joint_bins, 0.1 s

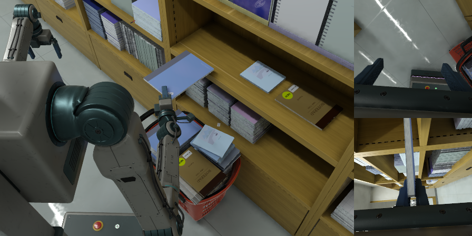R joints -15 12 101 -41 8 -38, 548 -285 407, 99 15 0, 0 1 -100, 9. L joints 44 0 62 0 -107 0, 724 239 446, 0 0 -100, 0 -100 0, 110. Torso joints 715. Camera -351 -446 1373, 62 9 -78, 5 -100 -7

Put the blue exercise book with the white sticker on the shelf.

137 134 117 132 131 130 0 128 128 128 128 128 128 255 128
